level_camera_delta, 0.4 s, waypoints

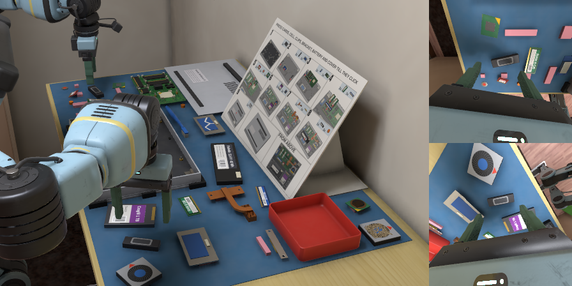R -129 663 886, 1 100 1, -99 1 14, 80. L -350 676 1567, 0 100 0, 11 0 -99, 80. Base. Camera 734, 0 50 87, 100 -1 0

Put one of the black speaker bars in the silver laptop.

R499520488499502499503 L507507494501452499500 B500500500
